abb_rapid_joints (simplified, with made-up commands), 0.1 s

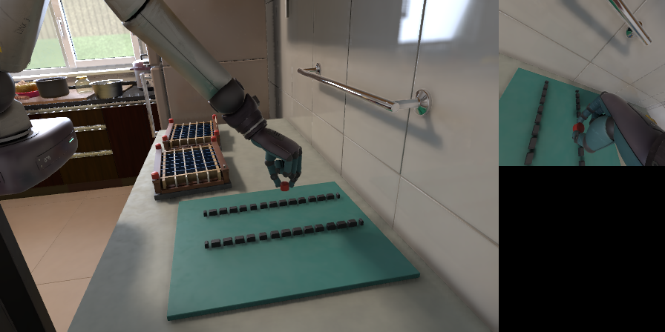R joints 26 57 38 97 72 -39 -73, 639 -23 113, 4 -2 -100, 91 -41 4, 7, tips 15 29 124, 16 58 126, 6 44 68, -10 40 61, -20 38 57. Torso joints 740. Base. Camera 490 -651 437, 10 91 -40, 99 -13 -6
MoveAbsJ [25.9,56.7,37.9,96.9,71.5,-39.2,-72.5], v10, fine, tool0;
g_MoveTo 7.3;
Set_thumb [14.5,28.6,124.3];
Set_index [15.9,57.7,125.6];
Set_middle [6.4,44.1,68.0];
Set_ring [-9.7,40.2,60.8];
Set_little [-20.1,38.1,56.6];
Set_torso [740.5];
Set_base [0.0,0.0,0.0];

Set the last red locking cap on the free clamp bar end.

MoveAbsJ [20.2,55.5,40.8,103.5,70.2,-46.8,-63.2], v400, fine, tool0;
g_MoveTo 0.0;
Set_thumb [16.9,44.3,119.6];
Set_index [18.3,43.4,120.4];
Set_middle [6.3,43.9,68.7];
Set_ring [-9.9,40.3,60.6];
Set_little [-19.5,38.0,56.9];
